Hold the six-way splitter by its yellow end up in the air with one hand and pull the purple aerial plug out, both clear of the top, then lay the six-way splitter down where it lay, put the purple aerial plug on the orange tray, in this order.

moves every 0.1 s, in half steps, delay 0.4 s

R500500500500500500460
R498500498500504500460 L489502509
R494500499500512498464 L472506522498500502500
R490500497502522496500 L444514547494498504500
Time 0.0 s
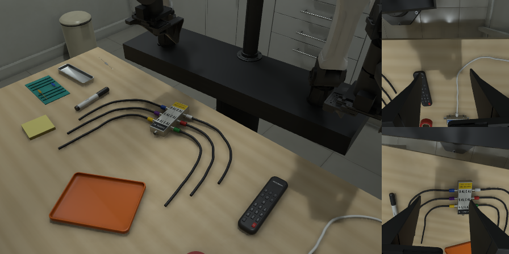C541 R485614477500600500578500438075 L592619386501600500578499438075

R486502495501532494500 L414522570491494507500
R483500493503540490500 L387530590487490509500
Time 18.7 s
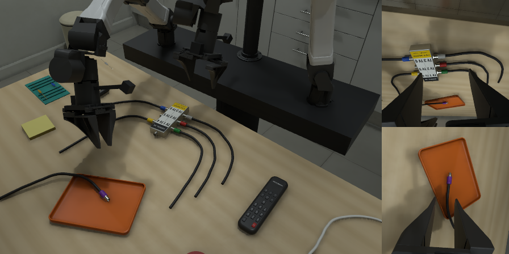C541 R452638393502583444442456432029 L509639455477592468586504449072

hold
hold
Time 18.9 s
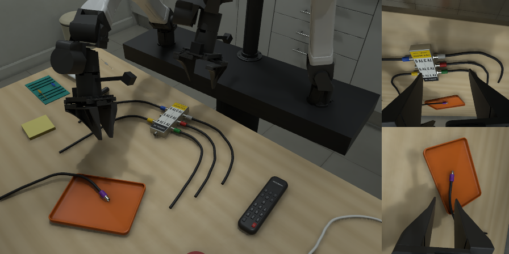C541 R452635395502583444442455432029 L509639455477592468586504449072

hold
hold
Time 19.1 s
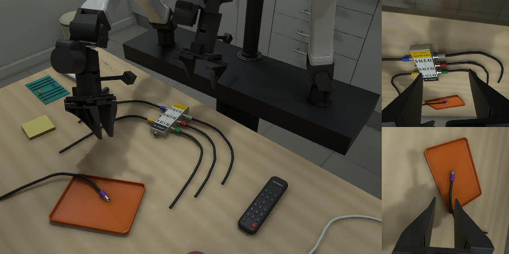C541 R452635396502583444442455432029 L509639455477592468586504449072

hold
hold
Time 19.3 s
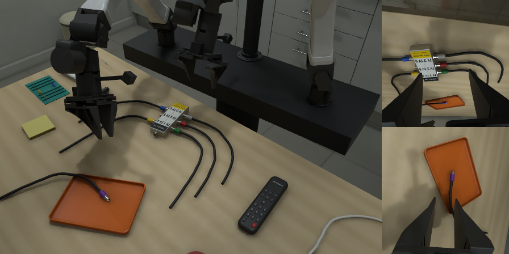C541 R452635396502583444442455432029 L509639455477592468586504449072

hold
hold
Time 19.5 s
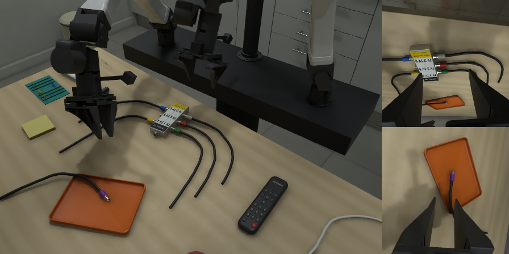C541 R452635396502583444442455432029 L509639455477592468586504449072

hold
hold
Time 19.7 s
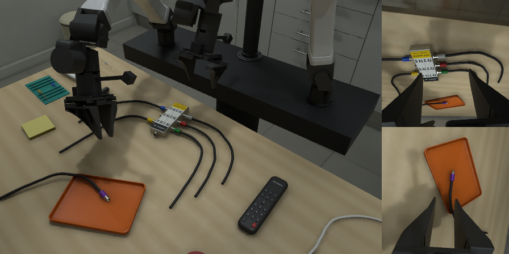C541 R452635396502583444442455432029 L509639455477592468586504449072

done
